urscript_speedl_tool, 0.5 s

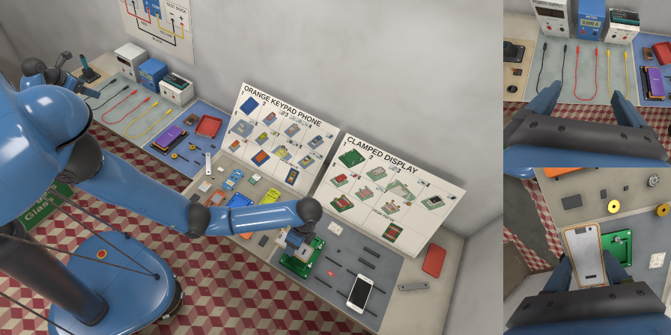R 218 985 428, 1 100 0, 57 0 82, 58. L -585 891 1021, 41 77 50, 78 0 -63, 94. Base. Camera 1879, 6 80 60, 100 -8 0

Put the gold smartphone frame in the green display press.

speedl(in_tool([-0.021, 0.022, 0.001, 0.01, 0.00, 0.95]), a=5) # right
rq_move(130) # right
speedl(in_tool([0.000, 0.000, 0.000, 0.00, 0.00, 0.00]), a=5) # left
rq_move(0) # left
set_base([0.000, 0.000, 0.000])
